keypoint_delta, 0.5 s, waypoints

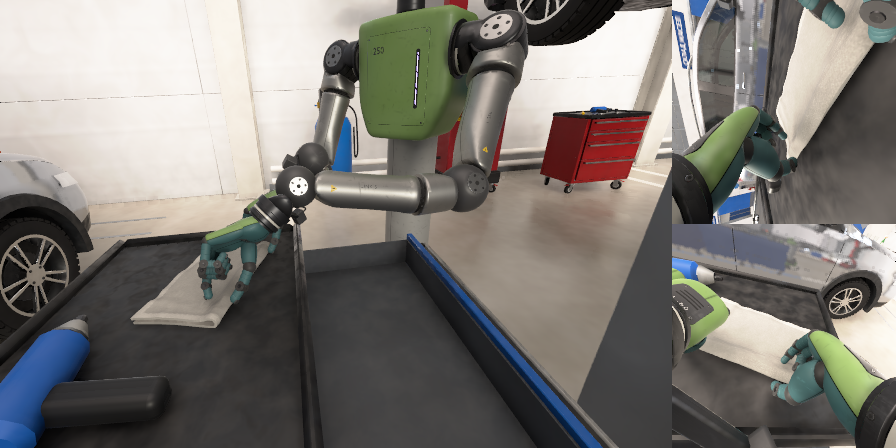R -178 307 593, -8 92 -38, -99 -2 15, 19, tips 15 23 124, 15 71 125, 6 44 74, -10 41 66, -21 39 59. L -206 307 426, -15 78 -61, 98 5 -18, 19, tips 15 -23 124, 15 -71 125, 6 -43 74, -10 -40 66, -22 -39 59. Camera 1163, -2 40 92, 100 4 0

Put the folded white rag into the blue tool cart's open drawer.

R502522499496500501505500499t500500500i500499500m500500500l500500499 L502522500498498499507499497t500499500i500501500m500500500r500500500l500500500
